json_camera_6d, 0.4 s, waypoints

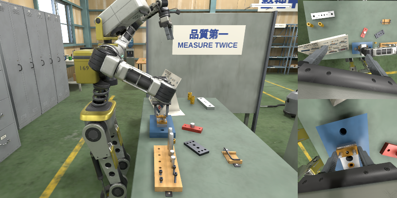R 76 97 1164, 0 95 30, 100 0 -1, 58. L 136 -387 1194, 28 94 21, -28 28 -92, 110. Base. Camera 509, 0 -95 -30
{"right": {"position": [0.076, 0.097, 1.164], "rotation": [0.012, -0.298, 0.954, 1.000, 0.004, -0.011], "gripper": 0.058}, "left": {"position": [0.136, -0.387, 1.194], "rotation": [0.920, -0.199, -0.338, -0.275, 0.285, -0.918], "gripper": 0.110}, "base": [0.000, 0.000, 0.000]}

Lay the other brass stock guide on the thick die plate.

{"right": {"position": [0.076, 0.097, 1.164], "rotation": [0.012, -0.299, 0.954, 1.000, 0.002, -0.012], "gripper": 0.074}, "left": {"position": [0.136, -0.386, 1.193], "rotation": [0.920, -0.198, -0.338, -0.276, 0.284, -0.918], "gripper": 0.110}, "base": [0.000, 0.000, 0.000]}
